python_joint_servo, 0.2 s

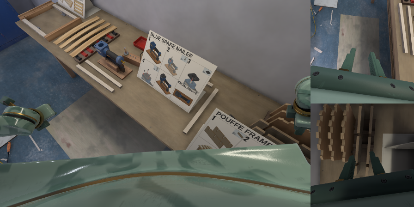R joints 71 86 -111 110 85 -94 3, 218 -571 246, -22 -41 -88, -88 48 -1, 36. L joints 66 75 -115 120 35 -73 -44, 339 410 238, 47 33 -82, 58 -82 0, 33. Torso joints 578. Base. Head -4 62. Camera 65 -30 780, 48 -2 -88, -7 -100 -2
right.servo_j([1.247, 1.502, -1.942, 1.911, 1.490, -1.636, 0.048])
right.gripper.move(0.036)
left.servo_j([1.153, 1.306, -2.010, 2.087, 0.611, -1.270, -0.763])
left.gripper.move(0.033)
torso.move(0.578)
base.move(0.000, 0.000, 0.000)
head.move(-0.066, 1.076)

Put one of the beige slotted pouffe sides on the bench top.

right.servo_j([1.218, 1.542, -1.946, 1.849, 1.542, -1.568, 0.092])
